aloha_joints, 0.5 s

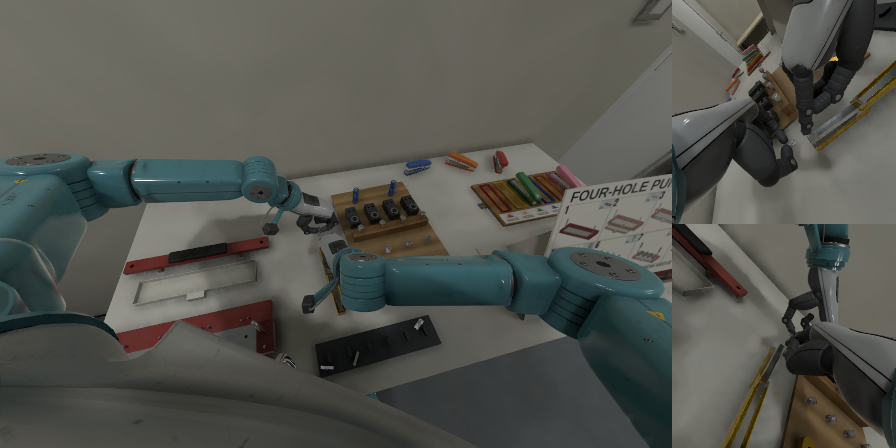R joints 75 6 -101 111 20 -76 80, 379 113 46, 9 6 -99, 81 58 11, 0, tips 26 82 91, 21 110 123, 6 43 75. L joints 72 58 -86 114 67 -42 4, 460 175 45, 0 0 -100, -58 82 0, 0, tips 17 -34 106, 19 -54 108, 7 -44 63. Torso joints 268. Base. Camera 153 24 534, 56 20 -80, 33 -94 0
[1.256, 1.012, -1.495, 1.982, 1.166, -0.733, 0.063, 0.00, 0.017, -0.034, 0.106, 0.019, -0.054, 0.108, 0.007, -0.044, 0.063, 1.301, 0.099, -1.761, 1.940, 0.348, -1.335, 1.388, 0.00, 0.026, 0.082, 0.091, 0.021, 0.110, 0.123, 0.006, 0.043, 0.075, 0.268, 0.000, 0.000, 0.000]

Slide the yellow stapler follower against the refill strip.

[1.256, 1.012, -1.495, 1.982, 1.166, -0.733, 0.063, 0.00, 0.018, -0.039, 0.104, 0.020, -0.050, 0.106, 0.007, -0.045, 0.063, 1.242, 0.098, -1.799, 1.879, 0.276, -1.281, 1.394, 0.00, 0.027, 0.084, 0.087, 0.022, 0.108, 0.123, 0.006, 0.043, 0.075, 0.268, 0.000, 0.000, 0.000]
